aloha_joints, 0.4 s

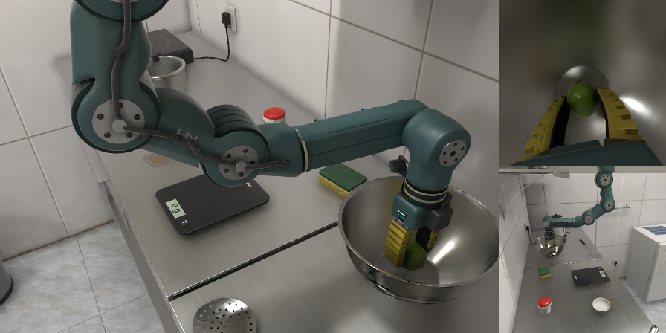R joints 100 -13 55 49 1 -91 -100, -122 -368 53, 2 0 -100, 0 -100 0, 47. Torso joints 504. Camera -476 105 635, 73 -36 -58, -48 -88 -5
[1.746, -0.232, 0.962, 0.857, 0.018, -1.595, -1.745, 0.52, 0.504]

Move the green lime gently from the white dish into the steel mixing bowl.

[1.746, -0.231, 0.957, 0.856, 0.017, -1.587, -1.745, 0.49, 0.504]
